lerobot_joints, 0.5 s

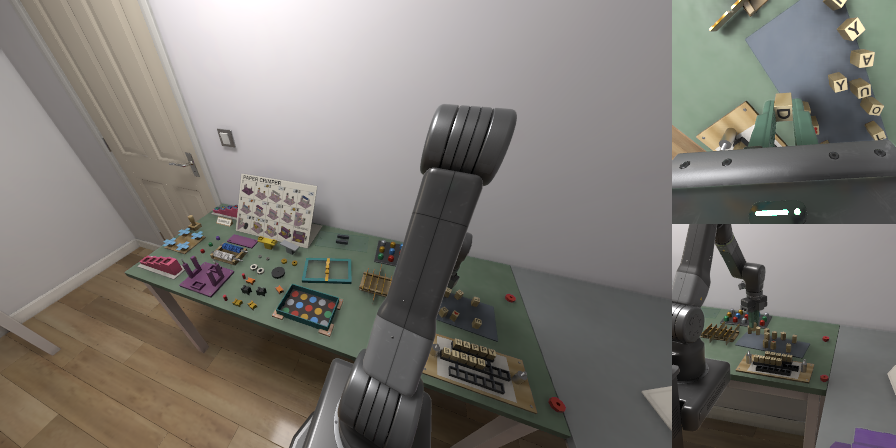R joints 8 37 103 1 39 111, 458 -123 113, 0 1 -100, 87 -50 0, 17. Torso joints 475. Base. Camera -87 29 751, 75 27 -60, 34 -94 0
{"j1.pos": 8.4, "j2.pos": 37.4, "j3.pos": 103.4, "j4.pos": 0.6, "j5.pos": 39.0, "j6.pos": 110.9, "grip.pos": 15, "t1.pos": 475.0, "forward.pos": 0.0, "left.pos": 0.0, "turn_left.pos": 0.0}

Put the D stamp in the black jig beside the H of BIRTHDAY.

{"j1.pos": 24.1, "j2.pos": 35.0, "j3.pos": 108.6, "j4.pos": -0.1, "j5.pos": 36.1, "j6.pos": 79.4, "grip.pos": 0, "t1.pos": 475.0, "forward.pos": -0.1, "left.pos": 0.1, "turn_left.pos": 0.0}
